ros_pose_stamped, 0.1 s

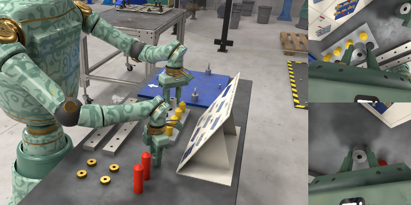R 557 -84 21, 0 0 -100, 70 -71 0, 36. L 559 112 167, 0 0 -100, -71 -70 0, 36. Base. Camera 827 -982 713, -27 86 -44, 95 31 3
right_pose: {position: {x: 0.5569, y: -0.0842, z: 0.0209}, orientation: {x: -0.926, y: -0.378, z: -0.001, w: 0.001}}
right_gripper: {position: 0.0356}
left_pose: {position: {x: 0.5595, y: 0.1117, z: 0.1671}, orientation: {x: -0.923, y: 0.386, z: -0.002, w: 0.001}}
left_gripper: {position: 0.0357}
base: {forward: 0.0000, left: 0.0000, turn_left: 0.000}

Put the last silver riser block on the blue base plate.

right_pose: {position: {x: 0.5567, y: -0.0849, z: 0.0423}, orientation: {x: -0.926, y: -0.378, z: -0.001, w: 0.001}}
right_gripper: {position: 0.0000}
left_pose: {position: {x: 0.5496, y: 0.1327, z: 0.1674}, orientation: {x: -0.923, y: 0.386, z: -0.002, w: 0.001}}
left_gripper: {position: 0.0000}
